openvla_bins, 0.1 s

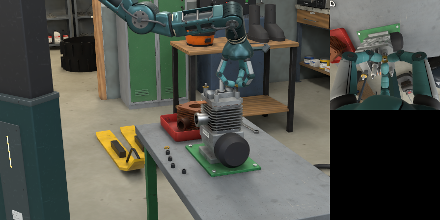R 229 -74 1587, 3 95 30, -40 28 -87, 15, tips 0 -16 136, 13 8 136, -14 8 136. Base. Camera 664, -3 -95 -30

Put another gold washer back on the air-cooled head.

128 130 128 128 128 128 0 128 128 128 128 128 128 128 128 128 128 128 128
